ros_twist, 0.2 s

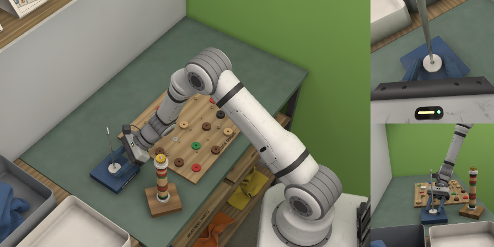R 656 -160 841, 63 44 -64, 57 -82 0, 53. Base. Camera 242 740 2175, 13 -64 -76, -98 -20 0

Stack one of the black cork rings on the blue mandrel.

twist: {linear: {x: -0.042, y: -0.032, z: 0.031}, angular: {x: 0.00, y: 0.00, z: 0.00}}
gripper: {position: 0.053}
cmd_vel: {linear: {x: 0.000, y: 0.000}, angular: {z: 0.00}}
